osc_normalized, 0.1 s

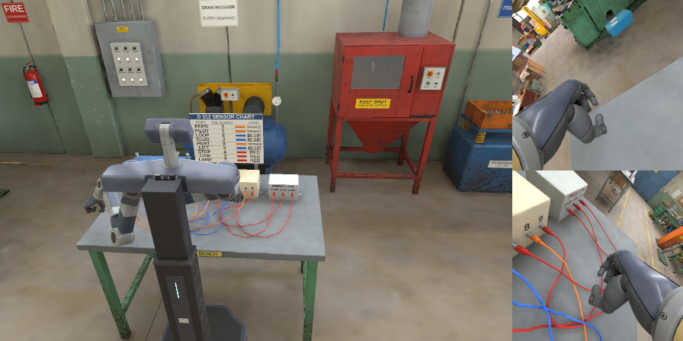R 363 -187 110, 3 1 -100, -1 -100 -1, 9, tips 17 30 106, 18 64 108, 6 43 74, -10 40 66, -22 39 59. L 276 575 79, 3 0 -100, -1 -100 0, 9, tips 17 -30 106, 18 -64 108, 7 -44 74, -10 -41 65, -21 -39 60. Base. Camera -1180 -468 1232, 86 8 -51, 8 -100 -3

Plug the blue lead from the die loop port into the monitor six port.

[-0.024, -0.009, 0.004, 0.000, 0.000, 0.000, 0.80, 0.000, 0.000, 0.000, 0.000, 0.000, 0.000, 0.000, 0.000, 0.000, 0.000, 0.000, 0.000, 0.000, 0.000, 0.000, 0.000, 0.000, 0.000, 0.000, 0.000, 0.000, 0.81, 0.000, 0.000, 0.000, 0.000, 0.000, 0.000, 0.000, 0.000, 0.000, 0.000, 0.000, 0.000, 0.000, 0.000, 0.000, 0.000, 0.000, 0.000]
